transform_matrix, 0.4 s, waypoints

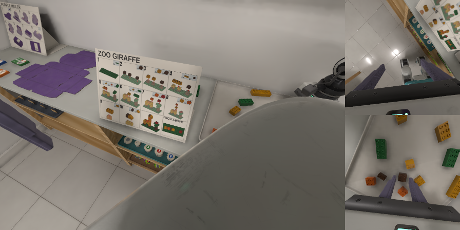R 84 -618 52, -1 0 -100, 82 -57 0, 45. L 346 138 295, 0 0 -100, 0 -100 0, 128. Base. Head -37 52. Camera 130 -46 500, 49 -37 -78, -60 -80 0
right matrix: 0.568 0.823 -0.005 0.084 0.823 -0.568 -0.001 -0.618 -0.004 -0.004 -1.000 0.052; gripper: 0.045
left matrix: 1.000 0.000 -0.001 0.346 0.000 -1.000 -0.001 0.138 -0.001 0.001 -1.000 0.295; gripper: 0.128
base: 0.000 0.000 0.000
head: -0.648 0.902

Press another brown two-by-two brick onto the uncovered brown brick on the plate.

right matrix: 0.569 0.822 -0.006 0.084 0.822 -0.569 -0.002 -0.618 -0.006 -0.004 -1.000 0.050
head: -0.647 0.901
